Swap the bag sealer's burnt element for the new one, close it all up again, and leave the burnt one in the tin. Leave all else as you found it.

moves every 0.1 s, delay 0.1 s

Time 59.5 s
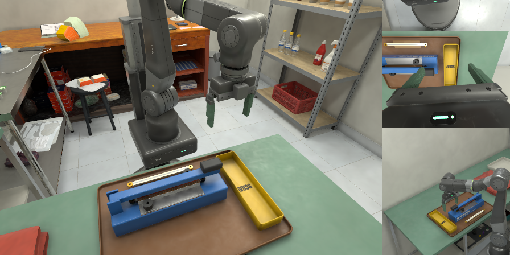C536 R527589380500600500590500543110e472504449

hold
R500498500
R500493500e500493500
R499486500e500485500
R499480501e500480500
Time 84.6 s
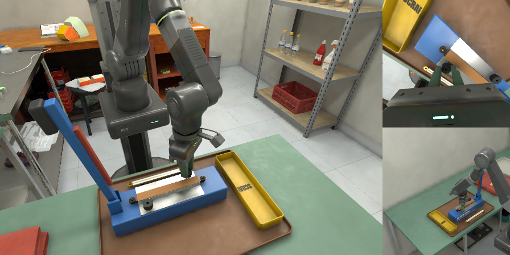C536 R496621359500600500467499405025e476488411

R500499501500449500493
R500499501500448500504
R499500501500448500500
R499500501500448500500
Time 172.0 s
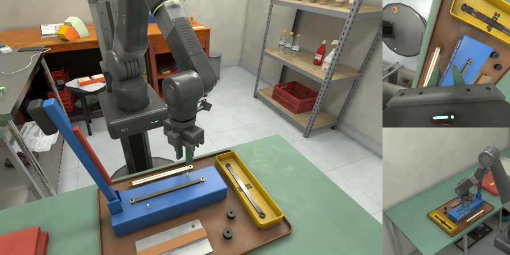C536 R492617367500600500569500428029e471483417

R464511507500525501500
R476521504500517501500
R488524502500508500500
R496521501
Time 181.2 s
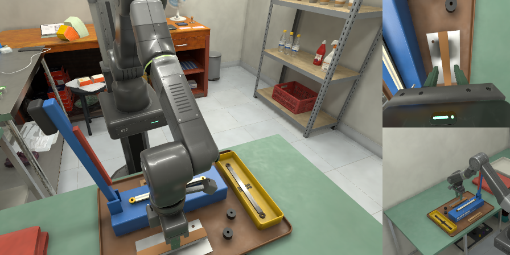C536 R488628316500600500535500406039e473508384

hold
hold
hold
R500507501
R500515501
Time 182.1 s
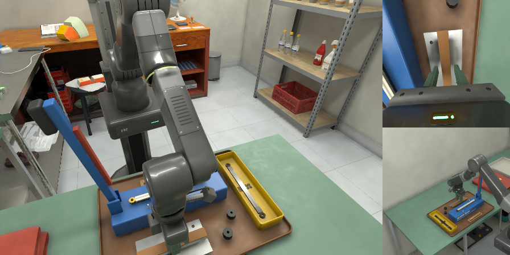C536 R488636316500600500536500407039e474512381

R500505501
hold
R500500501
hold
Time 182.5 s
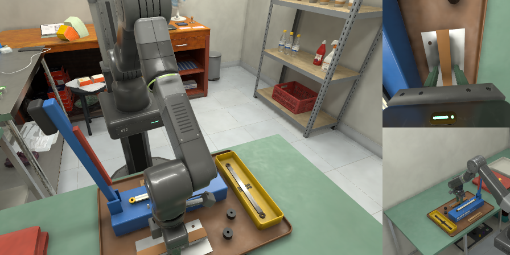C536 R488639316500600500536500407039e475514379

R499499501500500500481
R499499501
hold
hold
hold
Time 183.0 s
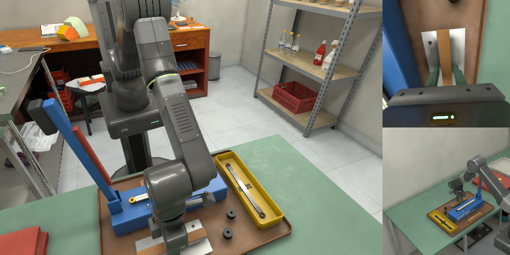C536 R488640316500600500536500407025e475514379

hold
R500499500500500500495
hold
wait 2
R500491501
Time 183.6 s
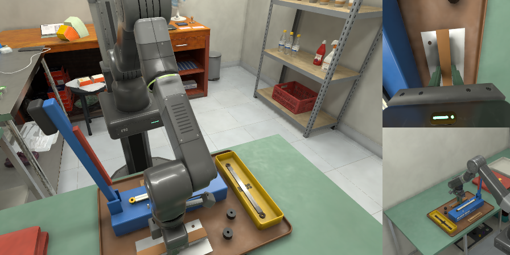C536 R488640316500600500536500407025e475514379

R500481501
R500469501
R499460501
R499457503
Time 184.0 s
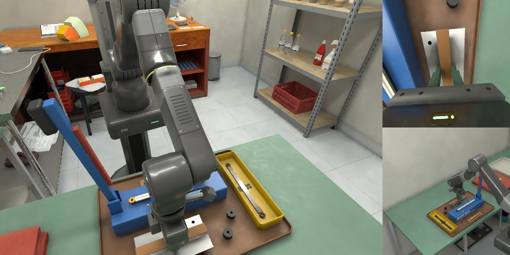C536 R488632316500600500536500407025e474510382

R499462507
R498475518
R496487530
R494494541
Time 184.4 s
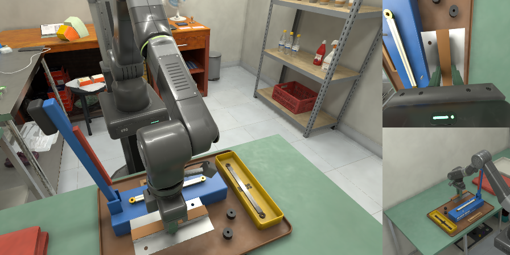C536 R487617319500600500536500407025e471501390

R493497548
R494499547
R494501542
R496505529
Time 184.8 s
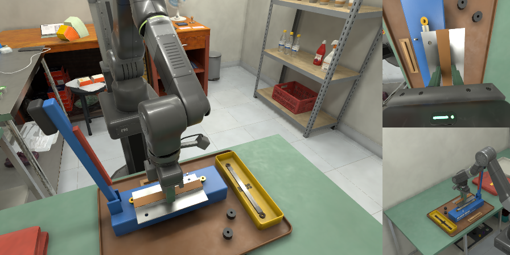C536 R485616338500600500536500407025e469491401

R497509516500501500500
R499507507
hold
hold
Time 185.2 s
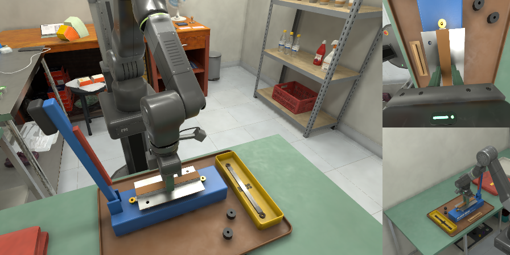C536 R484619346500600500535500406025e469489404

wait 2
R499499500
R499500500500499500500
R499502501
R500503501
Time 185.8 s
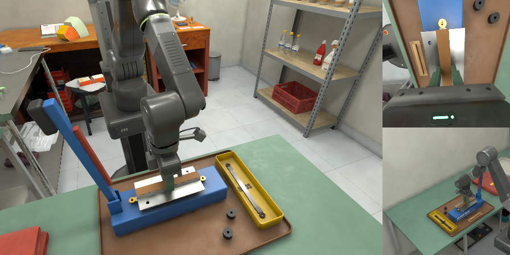C536 R484620346500600500536500407025e469489404

R500504501
R500504500
R499504501
R499504501
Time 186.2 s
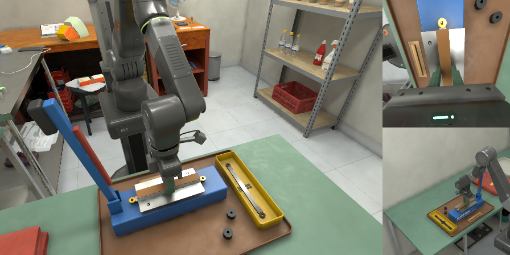C536 R484622346500600500536500407025e470490402

R499504501
R500503501
R500503501
R500504501
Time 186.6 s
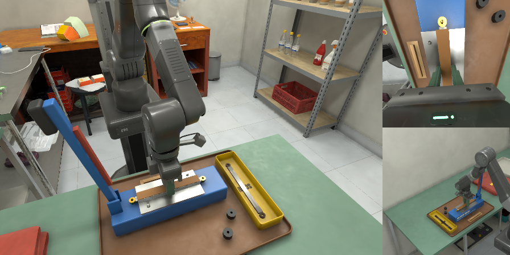C536 R484624346500600500536500407025e471491401

R499503500
hold
hold
R500499501
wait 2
R499499501
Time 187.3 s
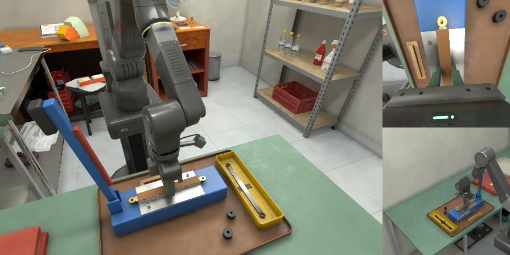C536 R484625346500600500536500407025e471492401

R499499500500500500515
hold
hold
hold
hold
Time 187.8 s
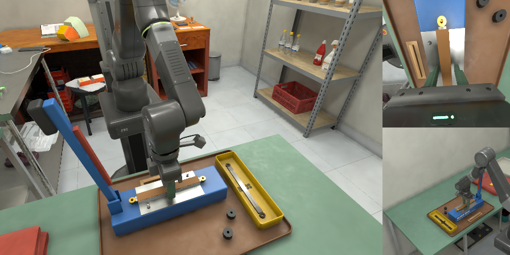C536 R484625346500600500536500407040e471492401

R500500501
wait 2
R499488501
R501478500500498500500
R509475495500492500500
R520479489500484500500
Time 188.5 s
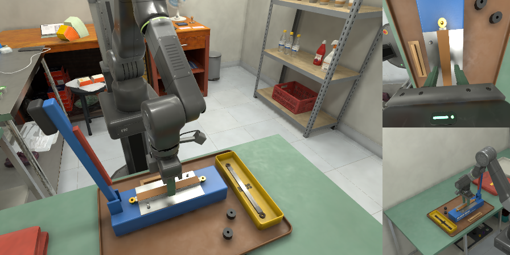C536 R484620346500600500537500407040e469490403

R532487481500474500500
R541496476500467500500
R545501473500463500500
R545501473500463499500
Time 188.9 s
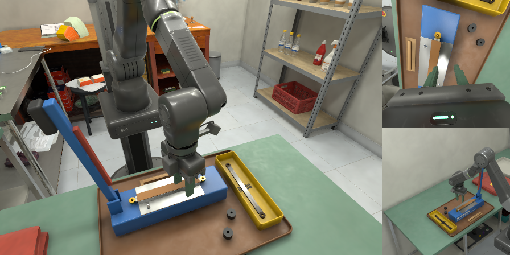C536 R497614338500600500567500426040e474493402

R544501474500463499500
R542504475500465500500
R534515480499472500500
R523524487499481499500
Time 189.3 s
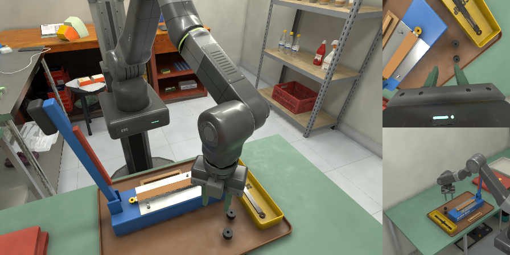C536 R516616326500600501596501472040e485504395

R511526494500490499500
R503523498
R499513500
hold
